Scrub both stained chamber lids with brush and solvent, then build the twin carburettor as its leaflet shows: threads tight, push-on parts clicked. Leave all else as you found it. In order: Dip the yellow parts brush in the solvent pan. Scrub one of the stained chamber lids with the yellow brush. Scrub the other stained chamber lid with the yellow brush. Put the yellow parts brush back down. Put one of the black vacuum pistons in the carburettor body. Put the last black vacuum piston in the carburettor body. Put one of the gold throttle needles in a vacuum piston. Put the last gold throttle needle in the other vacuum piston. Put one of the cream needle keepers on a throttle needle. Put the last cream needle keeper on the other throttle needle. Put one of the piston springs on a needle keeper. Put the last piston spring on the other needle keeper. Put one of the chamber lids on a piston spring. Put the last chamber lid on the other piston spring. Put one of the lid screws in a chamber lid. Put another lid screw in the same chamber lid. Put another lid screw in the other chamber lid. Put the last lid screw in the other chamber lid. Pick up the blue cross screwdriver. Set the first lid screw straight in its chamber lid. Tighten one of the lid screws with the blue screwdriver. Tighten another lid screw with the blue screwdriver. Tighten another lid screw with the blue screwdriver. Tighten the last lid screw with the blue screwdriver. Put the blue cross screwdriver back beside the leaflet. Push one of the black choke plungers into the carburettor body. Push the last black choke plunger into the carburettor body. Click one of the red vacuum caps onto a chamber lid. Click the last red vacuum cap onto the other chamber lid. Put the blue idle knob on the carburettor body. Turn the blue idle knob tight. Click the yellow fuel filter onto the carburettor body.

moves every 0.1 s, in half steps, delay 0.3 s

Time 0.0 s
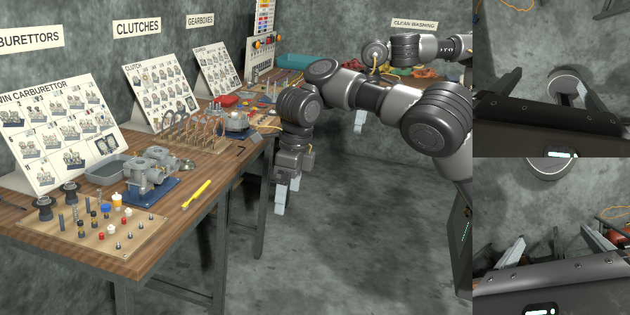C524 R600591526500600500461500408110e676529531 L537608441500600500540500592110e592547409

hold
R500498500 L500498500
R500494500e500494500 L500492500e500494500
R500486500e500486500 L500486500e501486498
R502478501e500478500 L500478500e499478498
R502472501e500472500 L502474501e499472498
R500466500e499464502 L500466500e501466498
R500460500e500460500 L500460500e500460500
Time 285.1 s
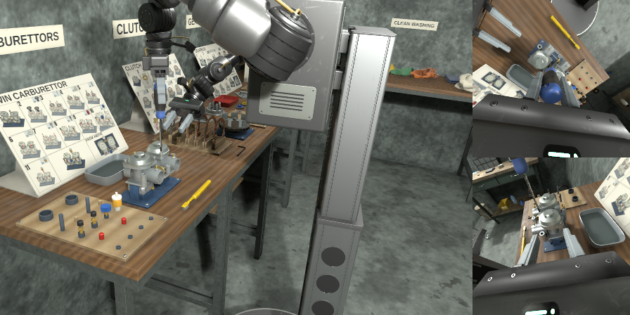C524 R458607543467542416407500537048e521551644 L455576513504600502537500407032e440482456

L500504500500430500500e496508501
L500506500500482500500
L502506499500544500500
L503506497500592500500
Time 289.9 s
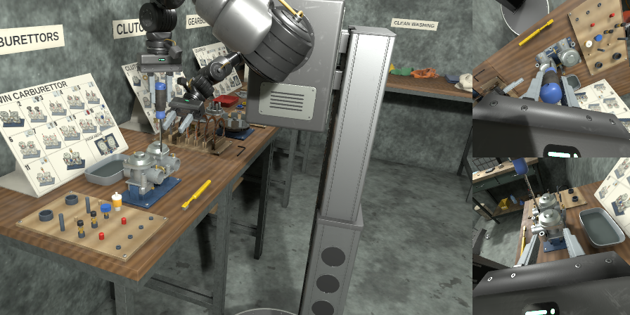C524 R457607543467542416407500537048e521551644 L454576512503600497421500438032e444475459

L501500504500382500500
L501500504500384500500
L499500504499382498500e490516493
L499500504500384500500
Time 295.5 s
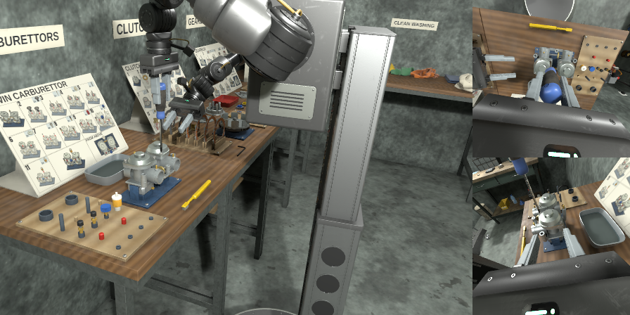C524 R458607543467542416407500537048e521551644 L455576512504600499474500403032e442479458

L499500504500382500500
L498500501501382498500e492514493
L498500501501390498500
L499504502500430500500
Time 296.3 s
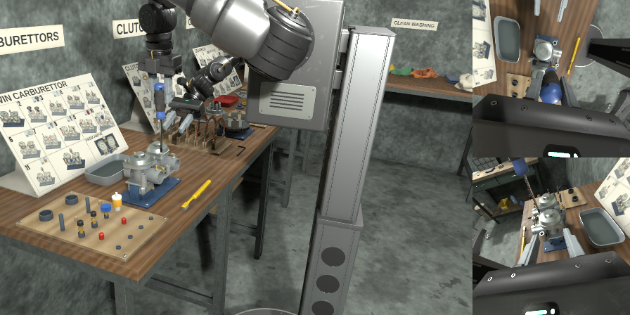C524 R457607543467542416407500537048e521551644 L455577514502600504594500466032e438485455

L504504495500620500500
L504504495500620500500
L501506496500620500500e511486512
L499506496498620499500
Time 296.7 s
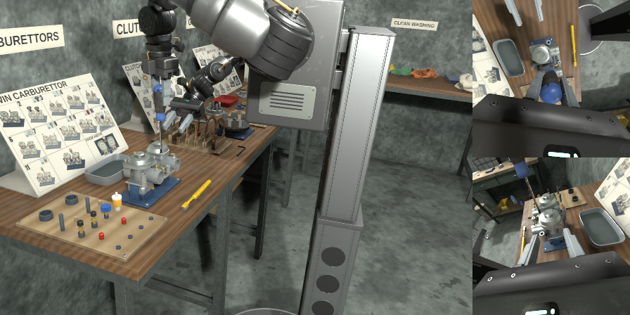C524 R457607543467542416407500537048e521551644 L455577513504600503553500415032e439482456

L497506495500622500500
L497506495500620500500e514482515
L497506497500620500500
L497506497500622500500e518480516
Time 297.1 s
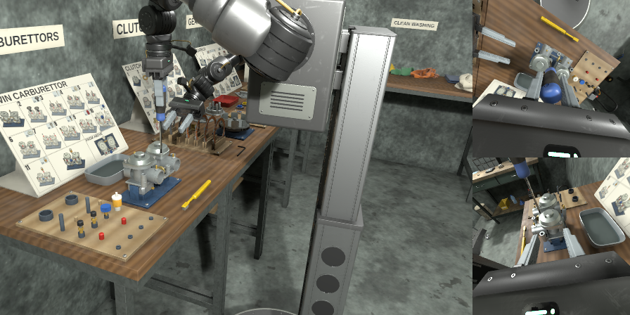C524 R458607543467542416407500537048e521551644 L455577512504600499469500405032e442479459

L496506499500620500500
L494506498501622498500
L496506501501620498500e519482514
L496506501500620500500
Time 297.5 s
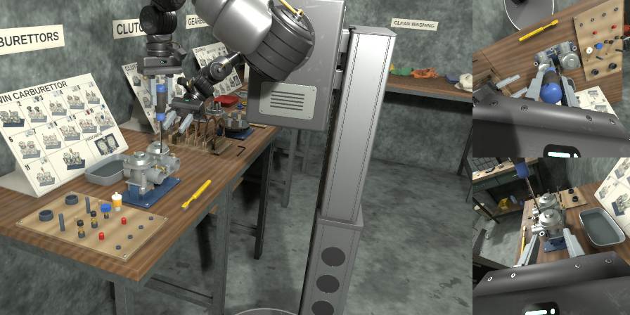C524 R458607543467542416407500537048e521551644 L454577512501600496407500463032e446474462

L497506503500620500500
L497506503500622500500
L497506503501620498500e513486506
L499506504501620498500
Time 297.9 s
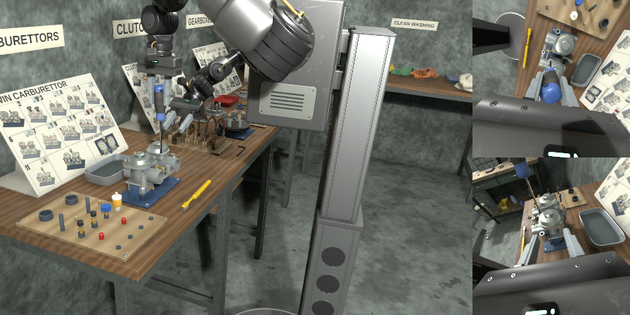C524 R458607543467542416407500537048e521551644 L453577512498600496412500548032e450470464

L501506504500620500500
L501506504500622500500
L501506504501614498500e510492503
L501506502501574498500
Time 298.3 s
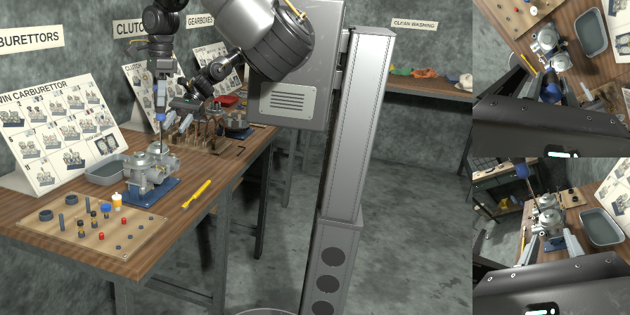C524 R458607543467542416407500537048e521551644 L453577513495600499480500598032e453467465

hold
L502506501500504500500
hold
L500504500500498500500
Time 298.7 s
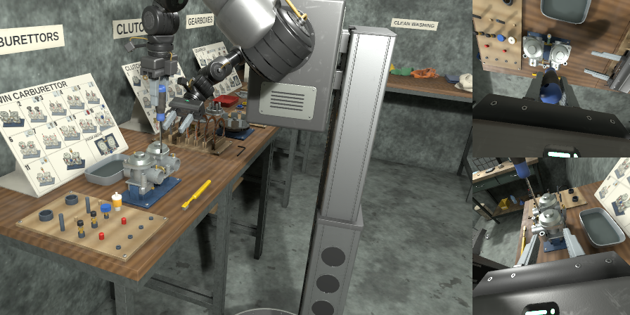C524 R458607543467542416407500537048e521551644 L453577513496600502544500590032e454465465

L500498500501486498500
L499490498501466498500
L499490498500432500500
L501494496500402500500
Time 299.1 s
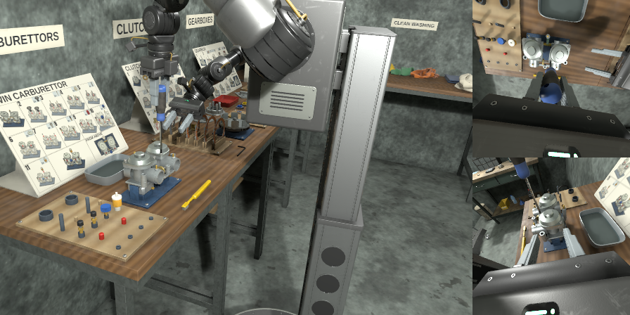C524 R458607543467542416407500537048e521551644 L453577513496600502544500590032e454465465

L502498494500386500500
L500498494500382500500e490512497
L501500496500384500500
L503500497500386500500
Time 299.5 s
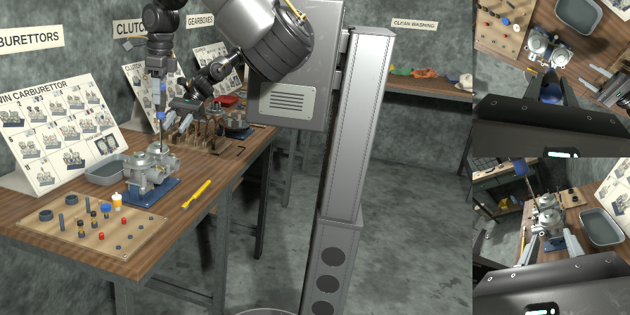C524 R458607543467542416407500537048e521551644 L453576513496600500490500600032e453466464

L503500497500382500500
L505500497500384500500e487514496
L505500497500382500500
L505500497500382500500
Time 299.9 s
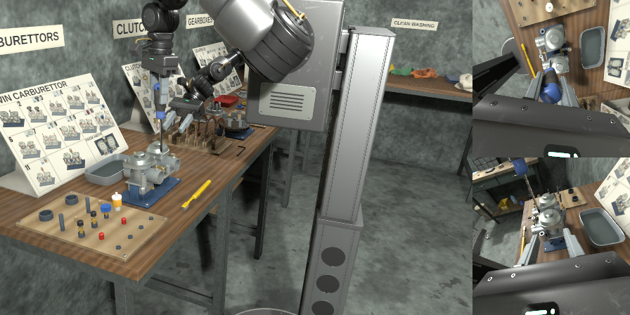C524 R457607543467542416407500537048e521551644 L453576512498600497419500558032e450470463

L504500499500382500500
L504500501500382500500e484518489
L506500502500382500500
L505500504500384500500
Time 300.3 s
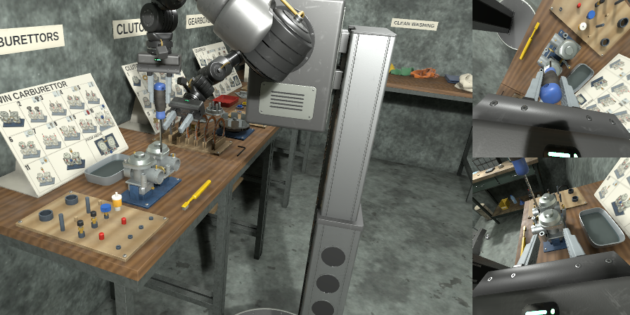C524 R458607543467542416407500537048e521551644 L454576512501600496403500477032e446474461

L503498503500382500500
L501498504500384500500e486516490
L501500504500384500500
L501500504500382500500
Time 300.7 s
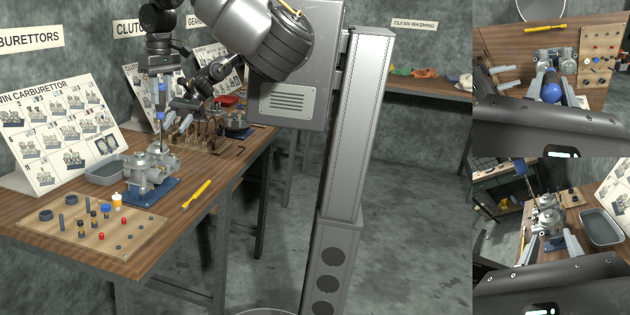C524 R458607543467542416407500537048e521551644 L455576512504600498454500411032e442478458

L501500504501382498500e488518490
L499500504501384498500
L498500501498384499500
L497500503498392499500e494512500
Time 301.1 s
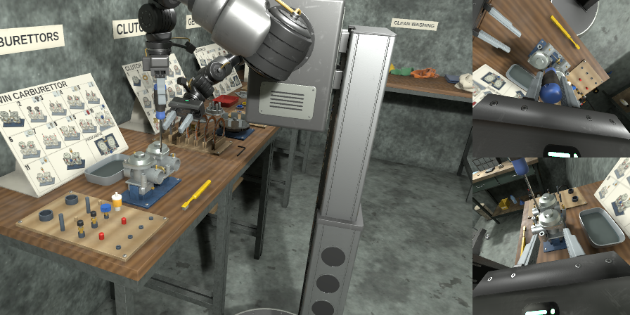C524 R457607543467542416407500537048e521551644 L455576513504600502538500407032e439482456

L499504502500430500500
L500506500
L500508500500496500500
L500508500
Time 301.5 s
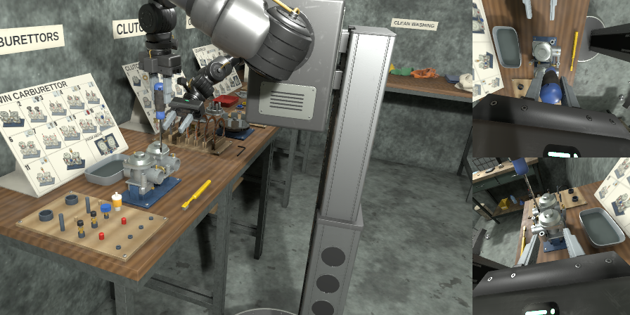C524 R457607543467542416407500537048e521551644 L454576514502600504592500462032e438485456

L501506498
L501506498
hold
hold
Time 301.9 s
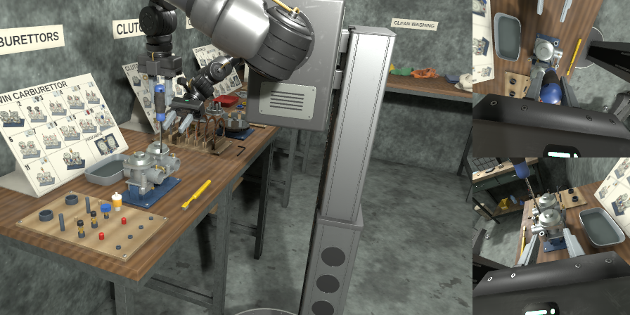C524 R458607543467542416407500537048e521551644 L454577514501600504594500467032e438485456

L502506499500548500500
L503508497500598500500e505492504
L503508497500620500500e508488507
L504508495500620500500e510488509
L502508494500622500500e510486509
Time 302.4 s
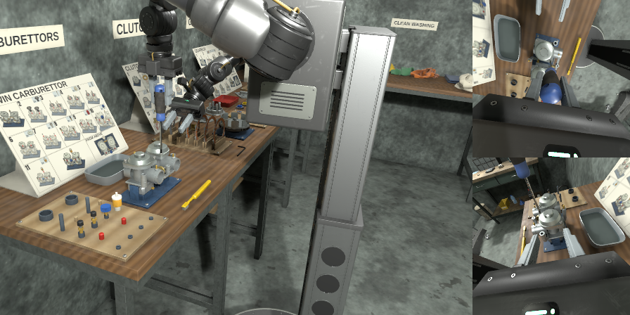C524 R458607543467542416407500537048e521551644 L455577514502600504584500446032e438484456

L500508494501624498500e511486512
L499508496500622500500e513486514
L499508496500622500500e514484517
L497508495500622500500e514484515
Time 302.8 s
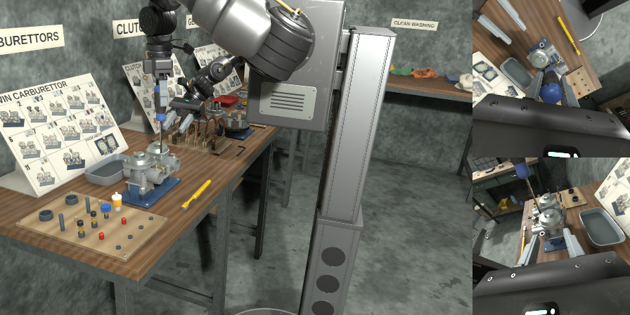C524 R458607543467542416407500537048e521551644 L455577513504600501513500401032e441480458

L497508497500622500500e514484515
L497508497500622500500e516484515
L494508498501624498500e516484515
L494508498501622498500e515484513
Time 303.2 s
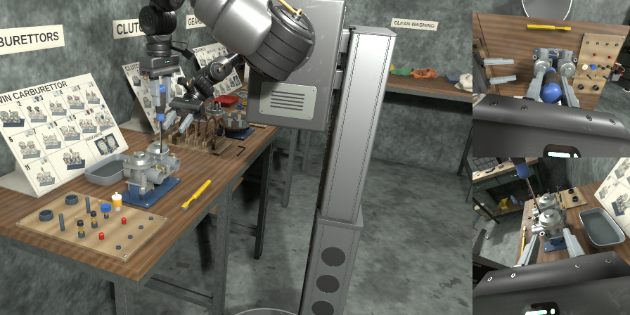C524 R458607543467542416407500537048e521551644 L455578512503600497433500426032e444476461

L496510501500624500500e516486515
L496510501500622500500e515486513
L495510503501624498500e514488510
L495510503501624498500e514488508
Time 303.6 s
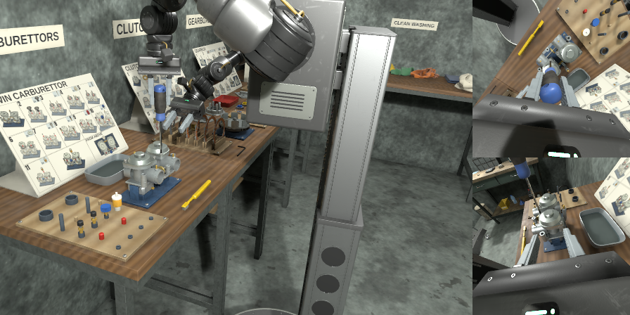C524 R458607543467542416407500537048e521551644 L454578512500600496400500505032e448472463

L497510503500626500500
L499510504500628500500
L500510506500626500500
L500510506501626498500
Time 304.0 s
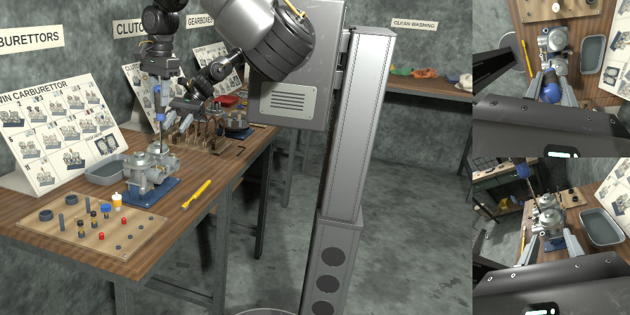C524 R458607543467542416407500537048e521551644 L453578512497600497439500579032e452468464

L501510504501620498500e509492505
L501510502501580498500
L502510501500536500500
L502510501
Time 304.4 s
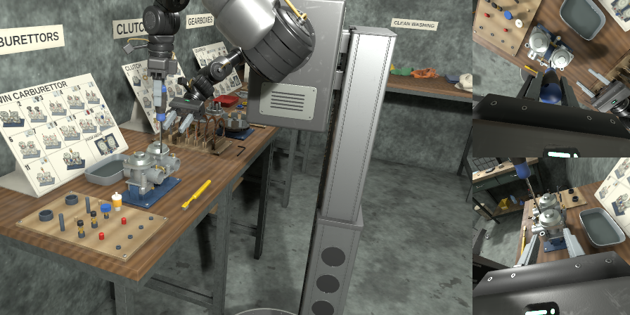C524 R458607543467542416407500537048e521551644 L453578513496600501520500598032e454466465

hold
L500508500
L500500500500496500500
L501490498500476500500
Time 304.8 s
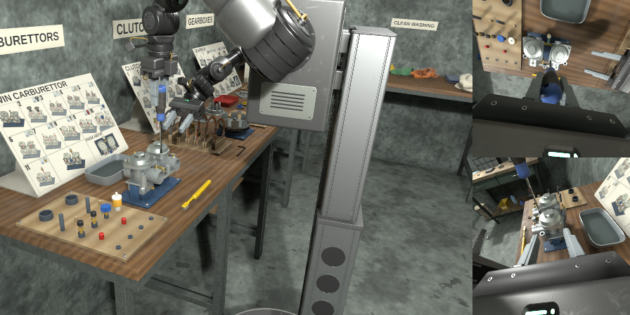C524 R458607543467542416407500537048e521551644 L453578513496600502540500591032e454465465

L501484496500436500500
L502484494501400498500
L500488494500382500500
L500490494500380500500e493504496
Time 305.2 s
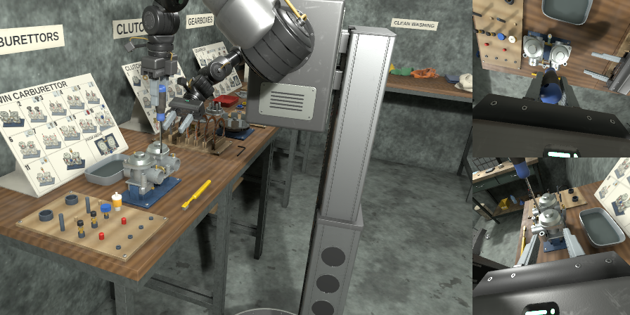C524 R457607543467542416407500537048e521551644 L453576513496600501529500596032e454465464

L500492494500380500500e493506494
L500494492500380500500e488510490
L501496488500378500500e483514487
L501498488500378500500e480516484
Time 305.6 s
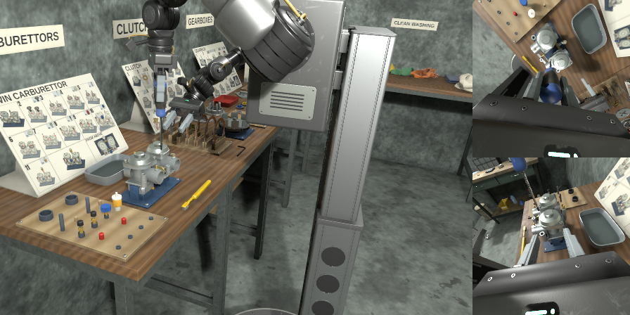C524 R457607543467542416407500537048e521551644 L453574512497600498447500585032e452466463

L501500488500380500500e480518482
L501500488500380500500e479518479
L500500487500378500500e480518477
L500500487500380500500e480518477
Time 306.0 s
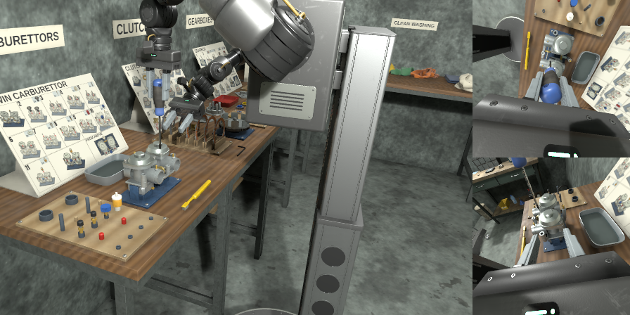C524 R458607543467542416407500537048e521551644 L453573510500600496401500513032e448469459

L499500489500378500500e480518475
L498500491500380500500e480518475
L498500491500378500500e482518476
L498500493498378499500e482518476
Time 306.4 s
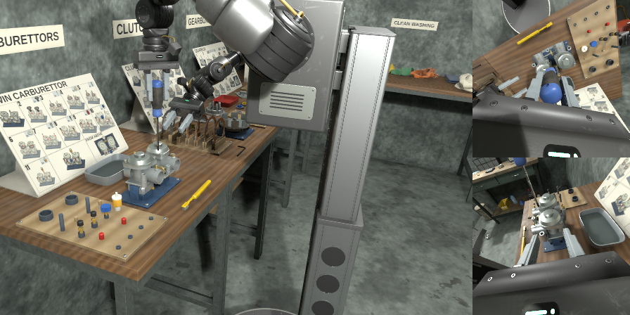C524 R457607543467542416407500537048e521551644 L453573507503600497427500432032e444473454

L498500493498380499500
L497500495500378500500e487516480
L495500496500380500500
L494500498500380500500
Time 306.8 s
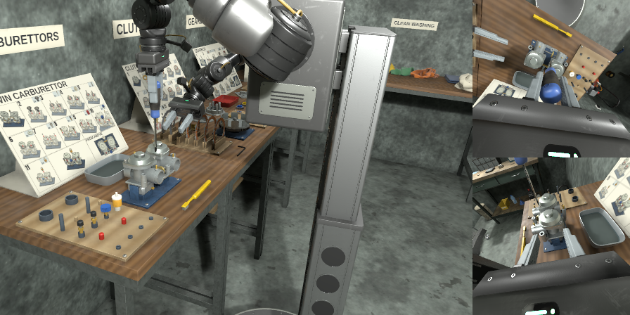C524 R457607543467542416407500537048e521551644 L452573506504600500507500400032e440477449

L496502499500380500500e492512493
L496504501500378500500
L496504501500378500500
L496504499500380500500e496510501
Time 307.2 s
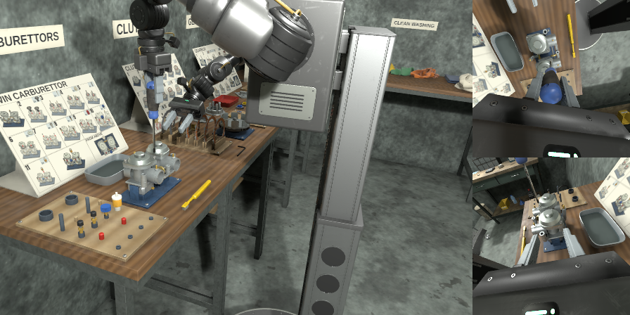C524 R458607543467542416407500537048e521551644 L451574505502600504581500442032e438480447

L496504499500378500500
L494504498500388500500
L498506499500430500500
L500510500500472500500e498504506
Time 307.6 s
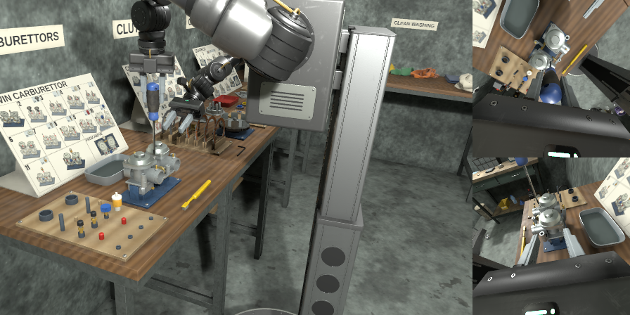C524 R457607543467542416407500537048e521551644 L450575505499600504596500527032e437483447

L500510500e499500502
L500508500
L501508498
hold
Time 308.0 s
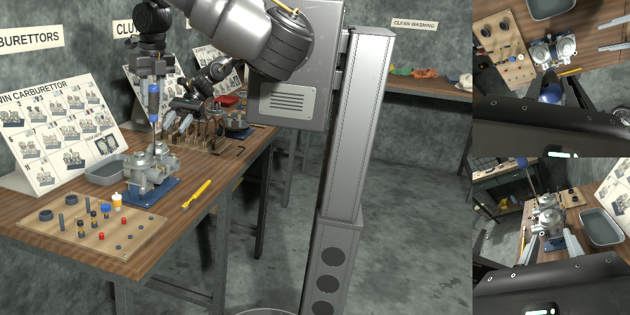C524 R457607543467542416407500537048e521551644 L450576505497600503576500565032e436484448

hold
hold
L502508501501546498500
L504508501501594498500
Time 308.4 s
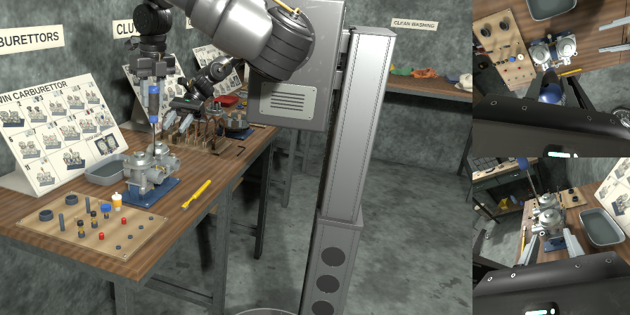C524 R458607543467542416407500537048e521551644 L450576505497600503576500565032e436484448

L504508499501614498500e500498494
L504508499501616498500e503494497
L505506497500618500500e502494499
L505506497500616500500
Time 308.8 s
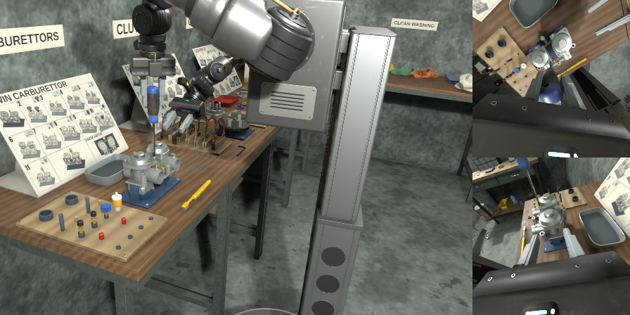C524 R458607543467542416407500537048e521551644 L450577505499600504598500518032e436484447

L505506497500616500500
L503506497500616500500e506490508
L504506495500614500500
L502506494500616500500
